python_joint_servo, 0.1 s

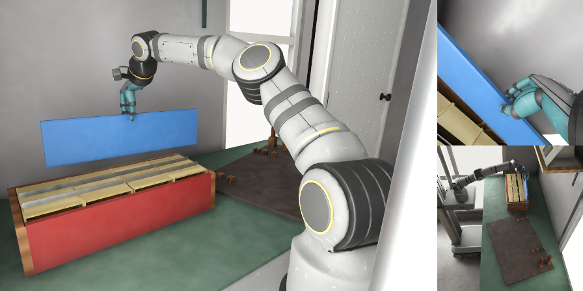R joints 21 53 55 48 -54 57 21, 689 34 259, 3 0 -100, 100 0 3, 7, tips 14 28 104, 20 48 105, 6 47 105. Torso joints 584. Base. Camera -90 339 428, 74 -60 -30, -62 -78 2
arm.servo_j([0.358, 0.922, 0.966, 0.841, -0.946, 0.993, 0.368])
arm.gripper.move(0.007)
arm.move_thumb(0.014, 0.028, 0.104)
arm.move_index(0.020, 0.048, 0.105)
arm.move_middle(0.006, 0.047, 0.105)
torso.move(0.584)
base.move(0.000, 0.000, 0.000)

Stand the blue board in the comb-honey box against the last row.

arm.servo_j([0.361, 0.921, 0.968, 0.840, -0.944, 0.994, 0.366])
arm.gripper.move(0.000)
arm.move_thumb(0.015, 0.043, 0.099)
arm.move_index(0.019, 0.041, 0.103)
arm.move_middle(0.005, 0.040, 0.102)
base.move(0.000, 0.036, -0.001)
